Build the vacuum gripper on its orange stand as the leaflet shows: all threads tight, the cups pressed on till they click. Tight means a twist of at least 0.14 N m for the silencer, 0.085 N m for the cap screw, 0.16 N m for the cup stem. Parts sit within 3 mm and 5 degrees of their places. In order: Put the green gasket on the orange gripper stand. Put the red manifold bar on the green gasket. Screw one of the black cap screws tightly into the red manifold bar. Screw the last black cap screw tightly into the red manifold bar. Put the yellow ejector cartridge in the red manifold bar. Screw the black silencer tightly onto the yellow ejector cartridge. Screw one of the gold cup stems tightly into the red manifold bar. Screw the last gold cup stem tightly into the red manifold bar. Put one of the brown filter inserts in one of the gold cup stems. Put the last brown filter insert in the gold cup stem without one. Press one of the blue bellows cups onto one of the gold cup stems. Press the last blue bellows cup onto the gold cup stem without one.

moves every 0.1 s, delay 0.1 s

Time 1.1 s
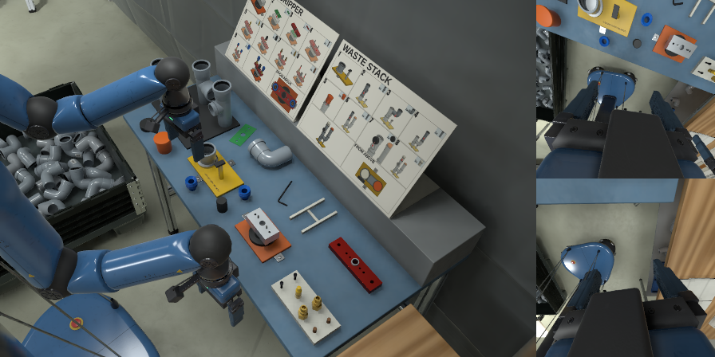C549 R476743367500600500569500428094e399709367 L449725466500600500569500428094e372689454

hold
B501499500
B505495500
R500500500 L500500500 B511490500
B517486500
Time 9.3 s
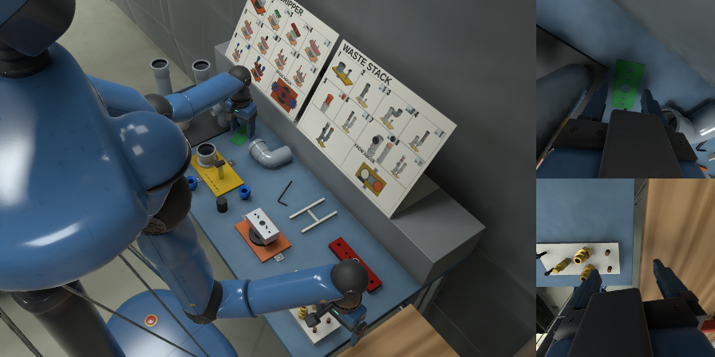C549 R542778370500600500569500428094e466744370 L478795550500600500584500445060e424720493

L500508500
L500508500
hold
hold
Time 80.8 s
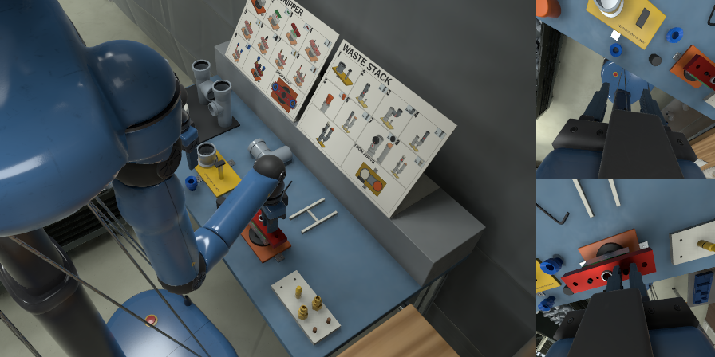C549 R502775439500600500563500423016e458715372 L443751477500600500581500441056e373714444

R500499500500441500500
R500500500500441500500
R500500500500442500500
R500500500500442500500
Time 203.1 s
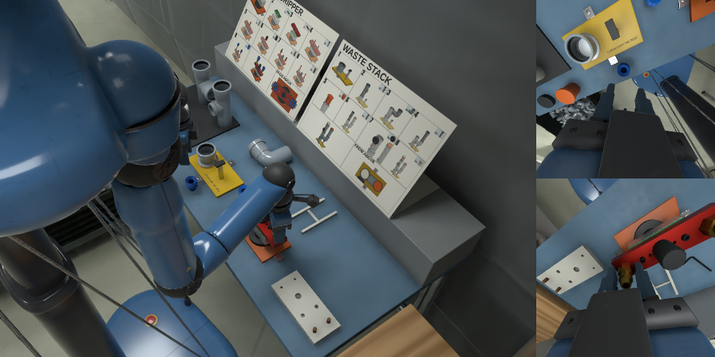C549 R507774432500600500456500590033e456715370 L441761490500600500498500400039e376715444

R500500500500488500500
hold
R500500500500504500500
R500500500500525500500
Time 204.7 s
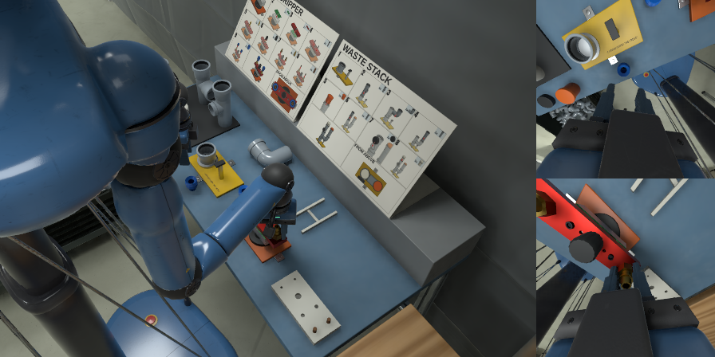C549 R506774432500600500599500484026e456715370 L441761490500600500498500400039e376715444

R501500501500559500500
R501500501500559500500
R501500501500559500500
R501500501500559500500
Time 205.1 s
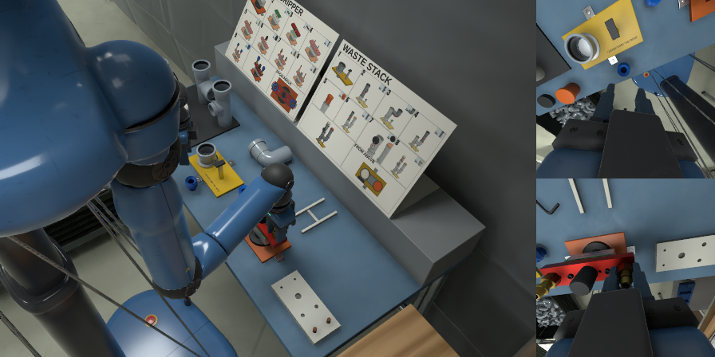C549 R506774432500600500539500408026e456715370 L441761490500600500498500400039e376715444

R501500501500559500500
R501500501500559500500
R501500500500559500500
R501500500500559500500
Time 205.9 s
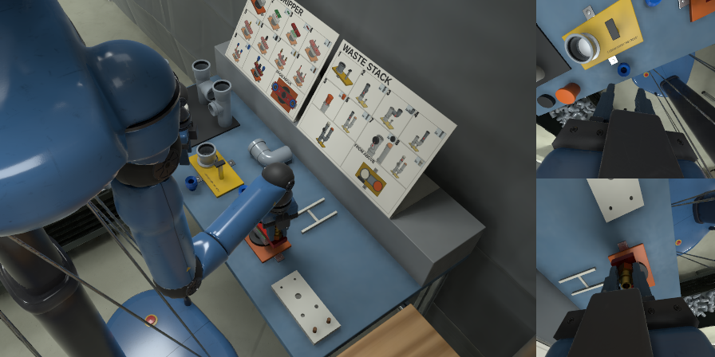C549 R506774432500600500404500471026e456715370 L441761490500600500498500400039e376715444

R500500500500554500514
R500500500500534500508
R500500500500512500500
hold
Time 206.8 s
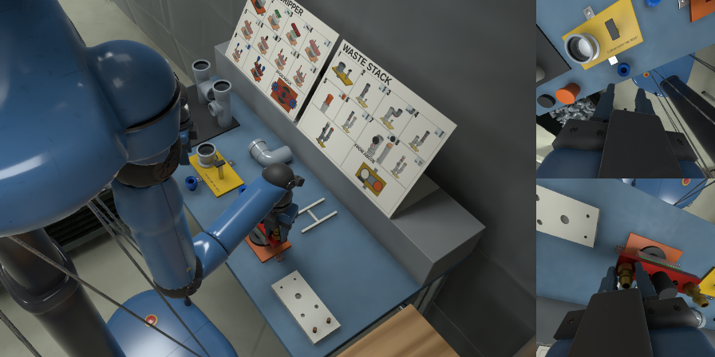C549 R507774432500600500410500544034e456715370 L441761490500600500498500400039e376715444

R500500500500450500500
R500500500500442500500
R500499500500442500500
R500499500500441500500
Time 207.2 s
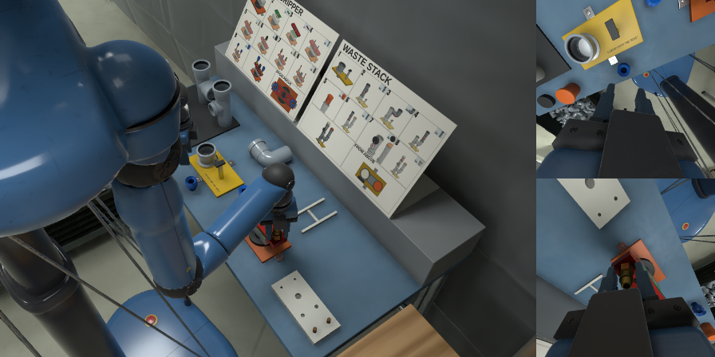C549 R507774432500600500406500465034e456715370 L441761490500600500498500400039e376715444

R500500500500441500500
R500500500500441500500
R500500499500441500500
R500500499500441500500
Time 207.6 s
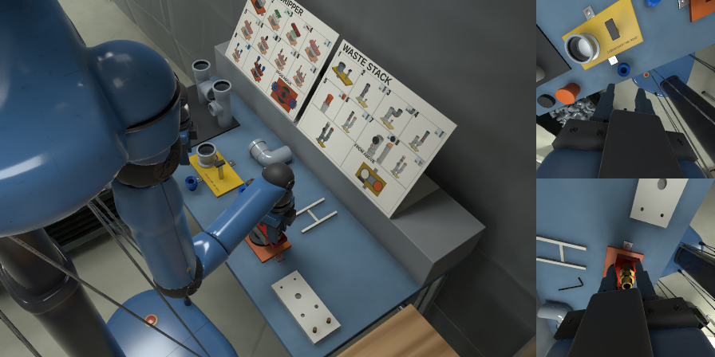C549 R507774432500600500458500409034e456715370 L441761490500600500498500400039e376715444

R500500500500441500500
R500499500500441500500
R500499500500441500500
R500500500500442500500
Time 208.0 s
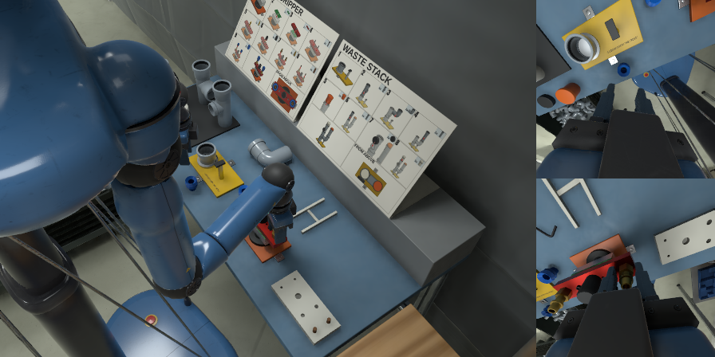C549 R507774432500600500555500416034e456715370 L441761490500600500498500400039e376715444

R500500500500441500500
R500500500500441500500
R500500500500441500500
R500500500500441500500
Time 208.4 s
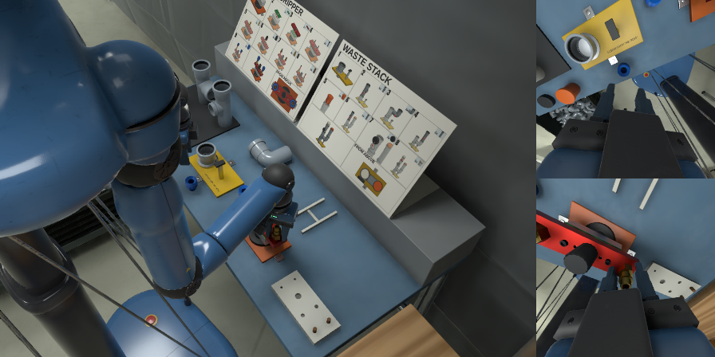C549 R507774432500600500600500491034e456715370 L441761490500600500498500400039e376715444

R500499500500442500500
R500499500500442500500
R500500500500441500500
R500500500500441500500
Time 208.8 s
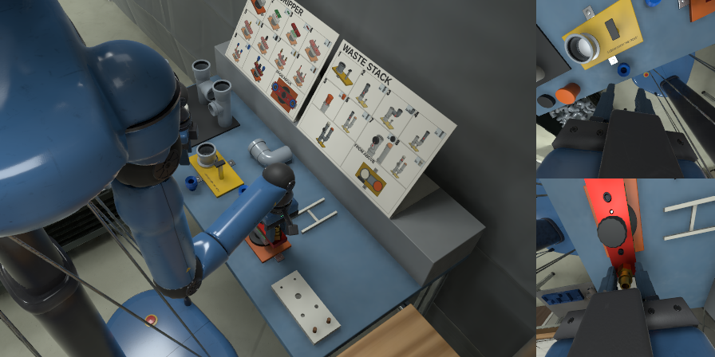C549 R507774432500600500570500572034e456715370 L441761490500600500498500400039e376715444

R500500500500441500500
R499500500500441500500
R499500500500441500473
R500500500500441500500
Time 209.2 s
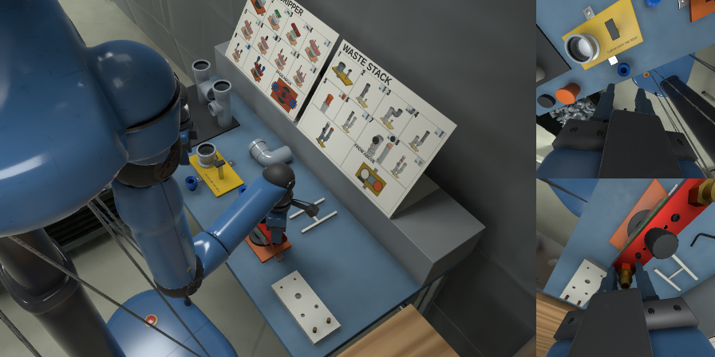C549 R507774432500600500498500600034e456715370 L441761490500600500498500400039e376715444

R500500500501445500466
R500499500501466500500
hold
hold
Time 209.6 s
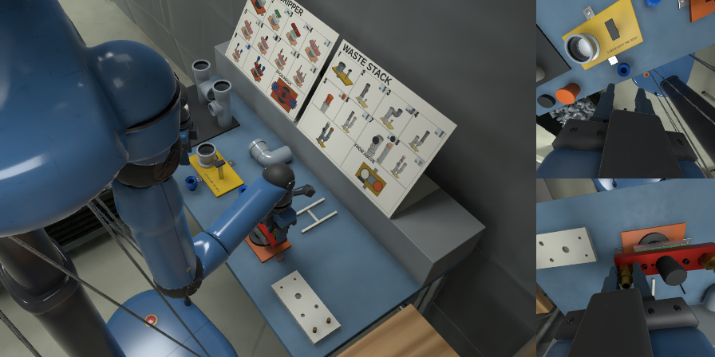C549 R507774432500600500439500579026e456715370 L441761490500600500498500400039e376715444

R500499500500504500500
R500500500500525500500
R500500500500547500500
R500500500500557500500
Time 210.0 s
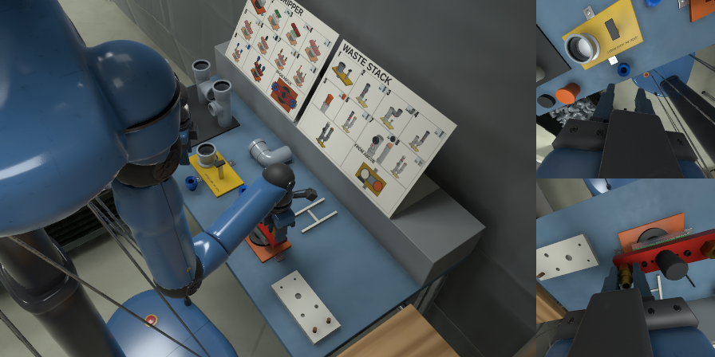C549 R507774432500600500472500596026e456715370 L441761490500600500498500400039e376715444

R500500500500559500500
R500500500500559500500
R500500501500559500500
R500500501500559500500
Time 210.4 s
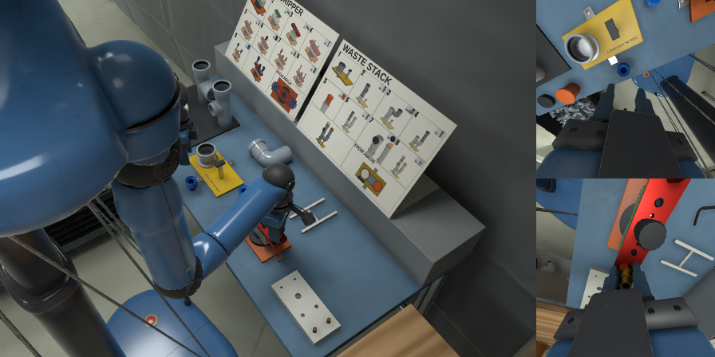C549 R507774432500600500558500582026e456715370 L441761490500600500498500400039e376715444

R500500501500558500500
R500500501500558500500
R500500501500559500500
R500500501500559500500
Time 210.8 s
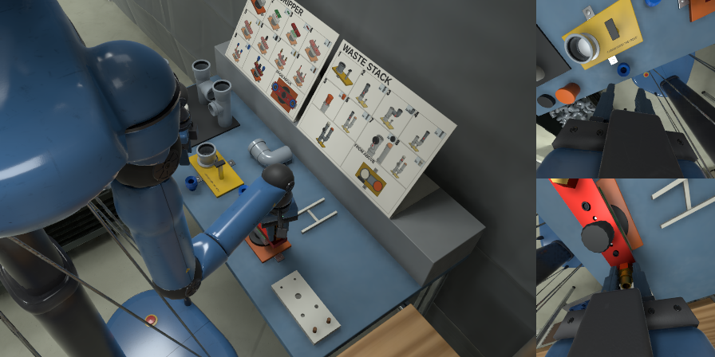C549 R506774432500600500598500518026e456715370 L441761490500600500498500400039e376715444

R500500501500559500500
R501500501500559500500
R501500501500558500500
R501500501500559500500
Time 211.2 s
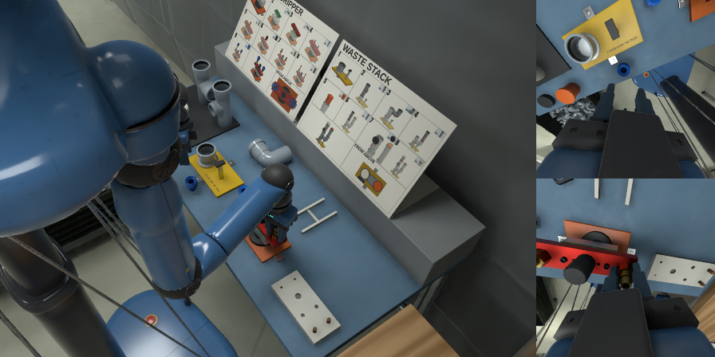C549 R506774432500600500575500434026e456715370 L441761490500600500498500400039e376715444

R501500501500559500500
R501500501500559500500
R501500501500559500500
R501500501500559500500
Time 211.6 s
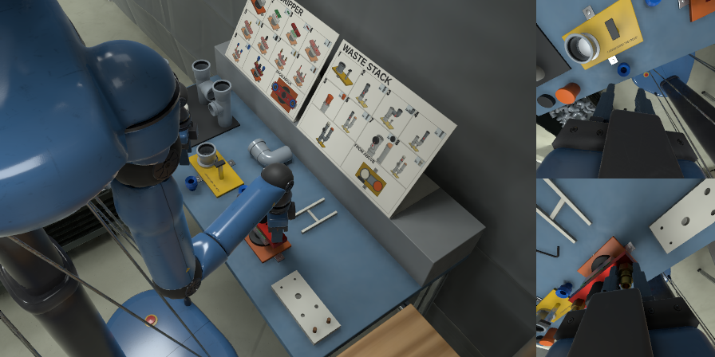C549 R506774432500600500495500400026e456715370 L441761490500600500498500400039e376715444

R501500500500559500500
R501500500500559500500
R501500500500559500500
R501500500500559500500
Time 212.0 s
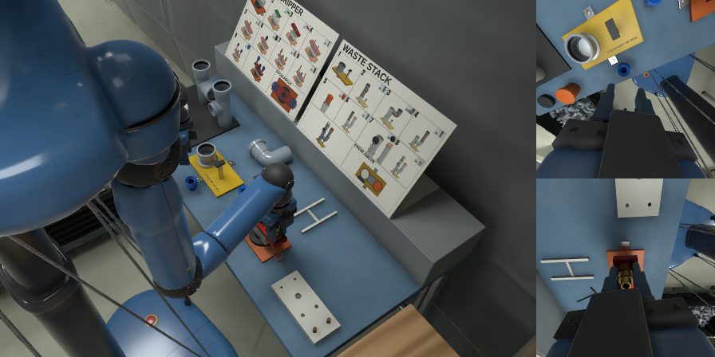C549 R506774432500600500419500441026e456715370 L441761490500600500498500400039e376715444

R501500500500559500500
R501500500500558500500
R500500500500554500515
R500500500500534500508
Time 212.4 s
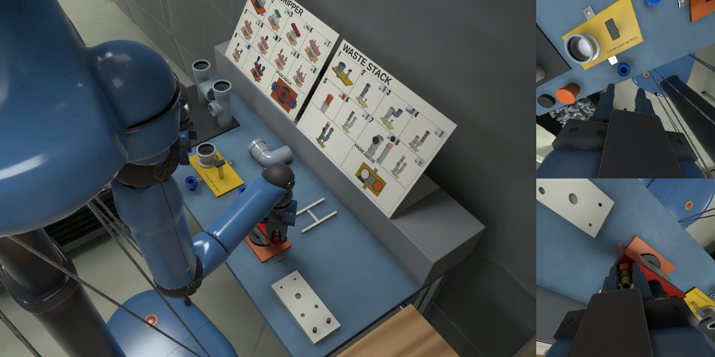C549 R506774432500600500403500525026e456715370 L441761490500600500498500400039e376715444

R500499500500512500500
hold
hold
hold
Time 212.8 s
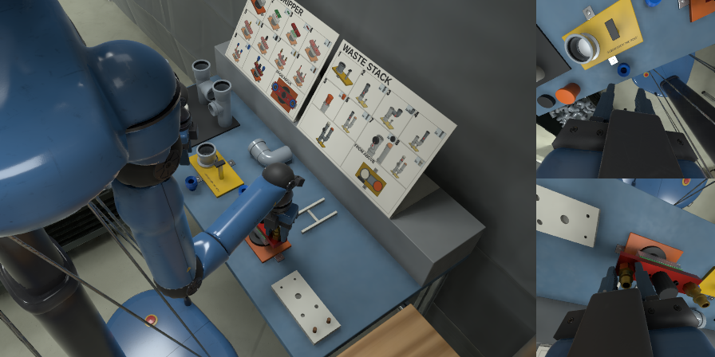C549 R507774432500600500410500545034e456715370 L441761490500600500498500400039e376715444

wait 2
R500500499500476500500
R500500500500451500500
R500500500500442500500
R500500500500442500500
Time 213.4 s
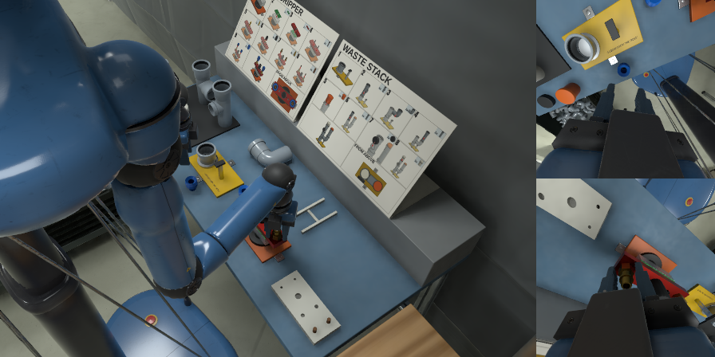C549 R507774432500600500400500509034e456715370 L441761490500600500498500400039e376715444

R500500500500442500500
R500500500500441500500
R500500500500441500500
R500500500500442500500
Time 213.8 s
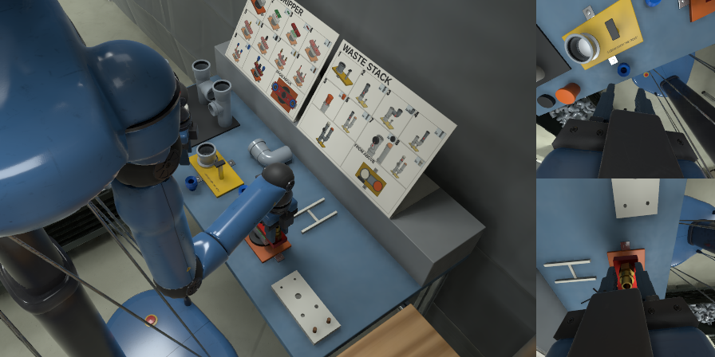C549 R507774432500600500439500421034e456715370 L441761490500600500498500400039e376715444

R500499500500442500500
R500499500500442500500
R500500500500442500500
R500500500500441500500
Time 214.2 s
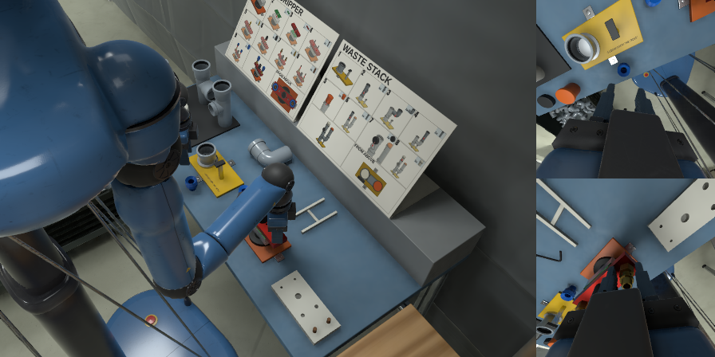C549 R507774432500600500511500401034e456715370 L441761490500600500498500400039e376715444

R500500500500441500500
R500500500500442500473
R500500500499442500500
R500500500499446500466
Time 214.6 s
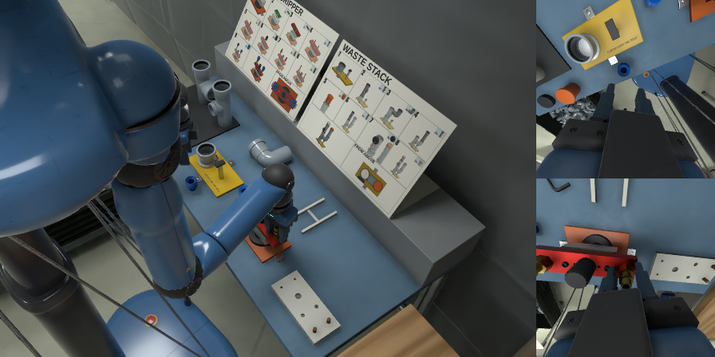C549 R507774432500600501585500447034e456715370 L441761490500600500498500400039e376715444

R500499499500467500500
R500499499500492500500
R500499499500523500500
R500500499500547500500
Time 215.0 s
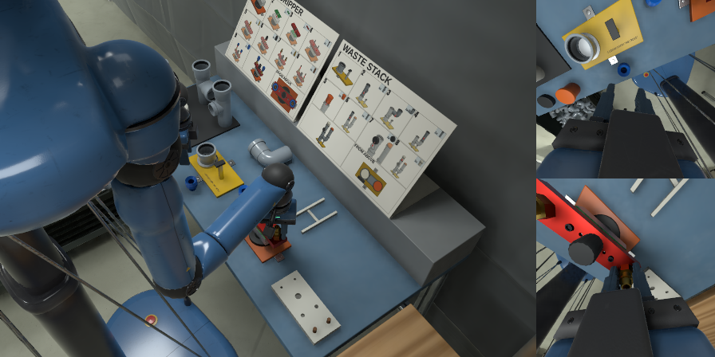C549 R506774432500600500600500494026e456715370 L441761490500600500498500400039e376715444

R500500500500557500500
R500499500500559500500
R500499500500558500500
R500499500500558500500
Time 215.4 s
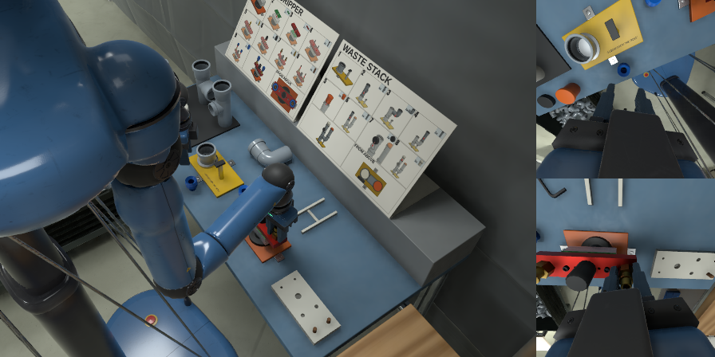C549 R507774432500600500557500418026e456715370 L441761490500600500498500400039e376715444

R500499500500558500500
R499499500500558500500
R499499500500559500500
R499499501500559500500
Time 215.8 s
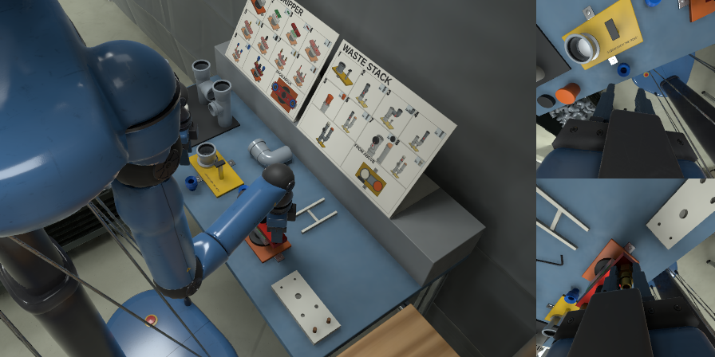C549 R507774432500600500483500401026e456715370 L441761490500600500498500400039e376715444

R499499501500558500500
R500499501500558500500
R500499501500559500500
R500499501500560500500
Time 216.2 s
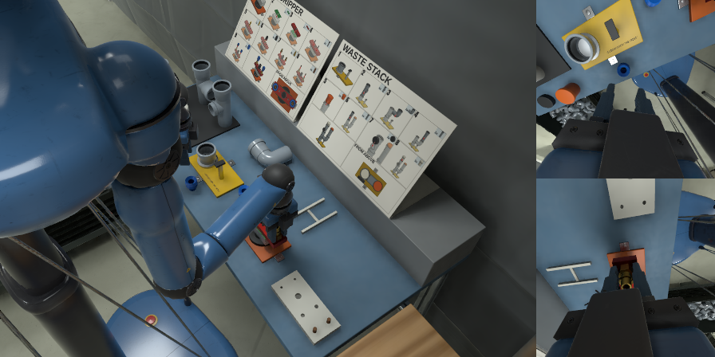C549 R506774432500600500408500461027e456715370 L441761490500600500498500400039e376715444

R500500501500559500500
R500500500500555500500
R500500500500535500500
R500500499500513500500
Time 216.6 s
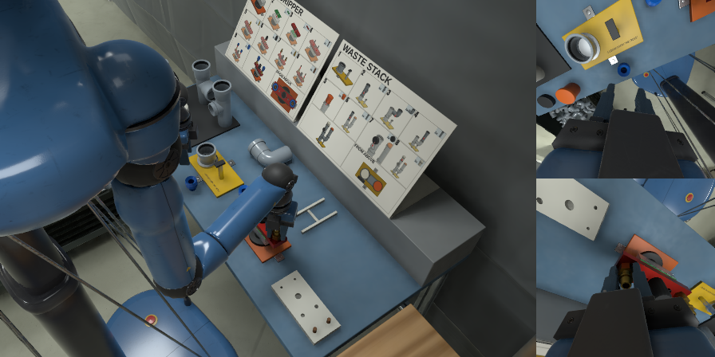C549 R507774432500600500406500534027e456715370 L441761490500600500498500400039e376715444

hold
hold
R500500500500501500514
R500500500500501500508
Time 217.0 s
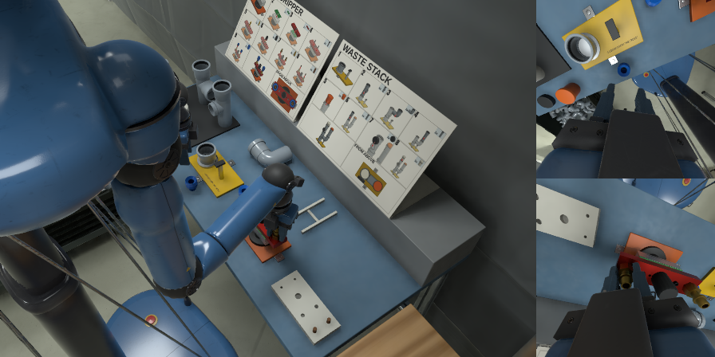C549 R507774432500600500410500544026e456715370 L441761490500600500498500400039e376715444

hold
hold
hold
hold
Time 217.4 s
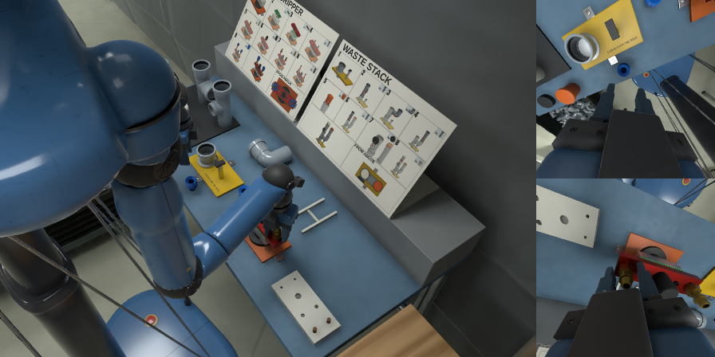C549 R507774432500600500411500545040e456715370 L441761490500600500498500400039e376715444

hold
hold
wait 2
R500494500
R500488500
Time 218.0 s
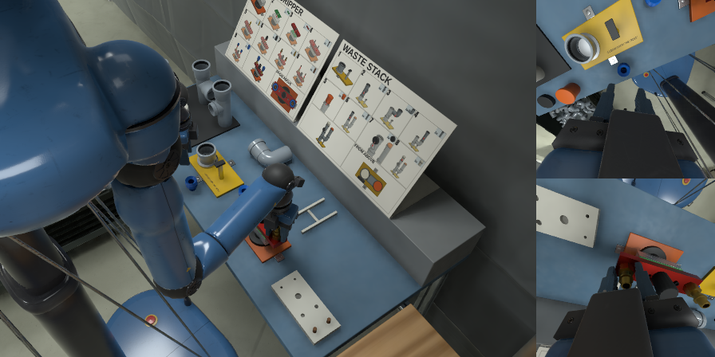C549 R507774432500600500411500545034e456715370 L441761490500600500498500400039e376715444

R500480499
R500473499500498500488
R502475495500490500500
R504481489499481500500
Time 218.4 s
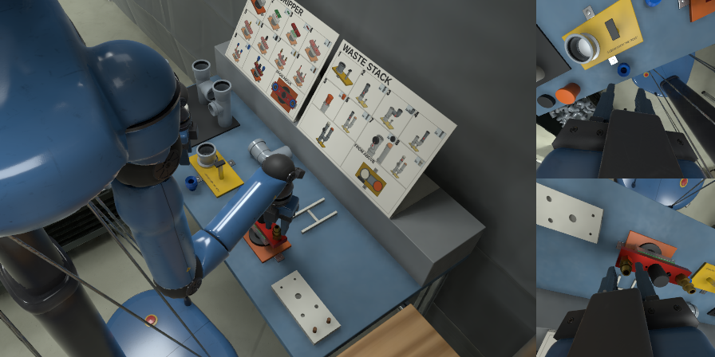C549 R507765432500600501409500542034e456715370 L441761490500600500498500400039e376715444

R507490481499471500500
R510496474500462500500
R513499467500458500500
R514500463500458500500
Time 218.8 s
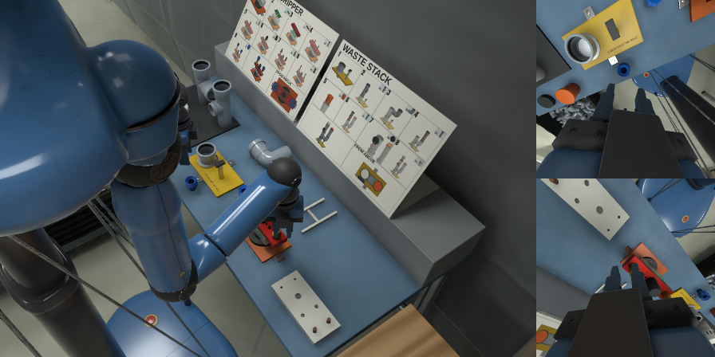C549 R510761422500600500400500495022e454715368 L441761490500600500498500400039e376715444

R515501462499458500500
R515502462499457500500
R515508462500457500500
R515515462500457500500
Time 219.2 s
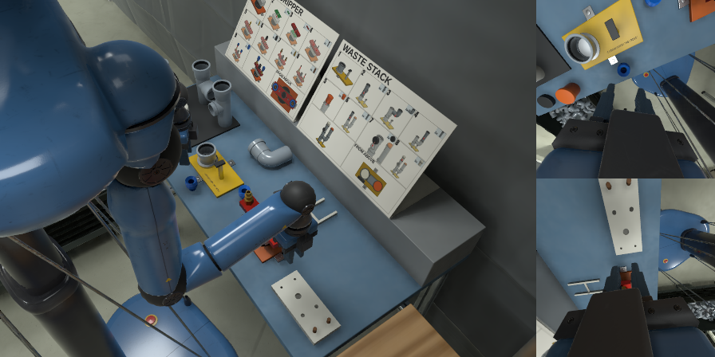C549 R518762404499600501429500429022e448715366 L441761490500600500498500400039e376715444

R515523462499458499500
R515529462499458499500
R515533462499457499500
R515533463500457499500
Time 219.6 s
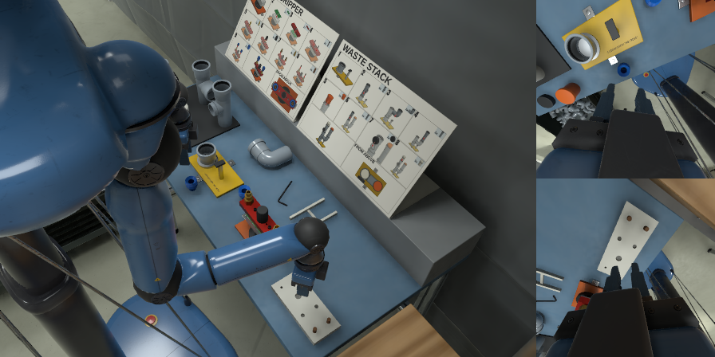C549 R524772389500600500478500402022e447714367 L441761490500600500498500400039e376715444

R513531467500458500500
R511527473499461499500
R508520481499470499500
R505512489499480499500
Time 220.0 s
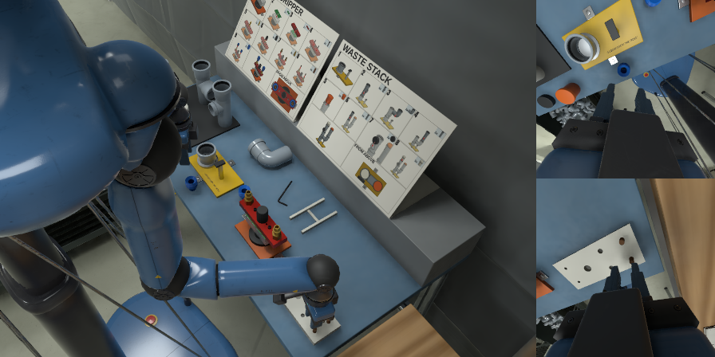C549 R529785376500600501537501407022e450715370 L441761490500600500498500400039e376715444

R502505495499490499500
hold
hold
hold
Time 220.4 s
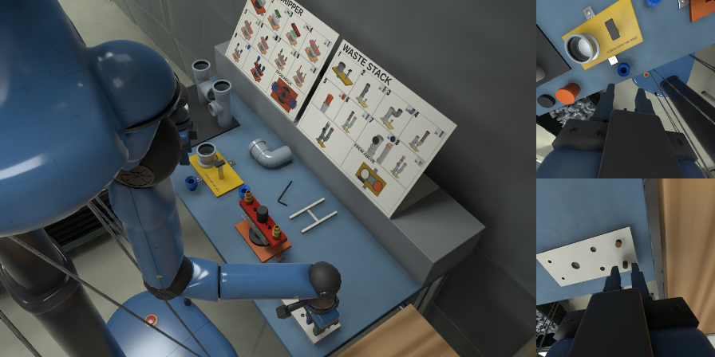C549 R530787374500600500549500413022e451715370 L441761490500600500498500400039e376715444

hold
R500506500
R500511500
R499513500
R500512500
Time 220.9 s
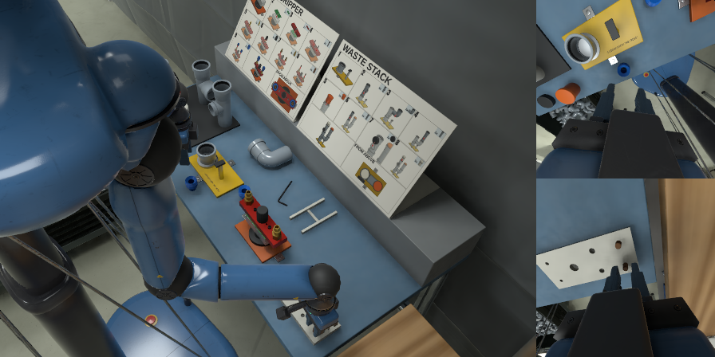C549 R530790374500600500549500413022e452715370 L441761490500600500498500400039e376715444

R500507500
hold
hold
R500500500500500500485
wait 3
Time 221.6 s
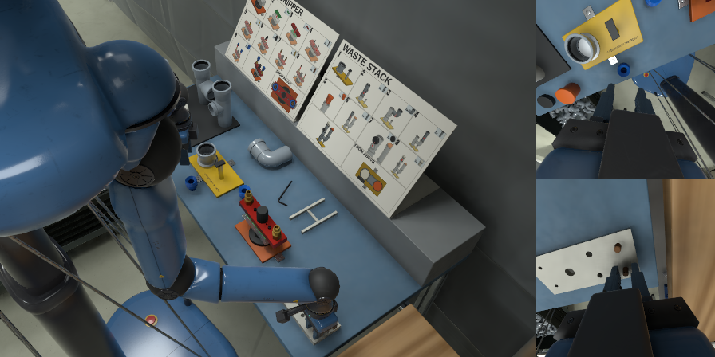C549 R530793374500600500549500413022e452715370 L441761490500600500498500400039e376715444

hold
hold
hold
R499499500500500500497
hold
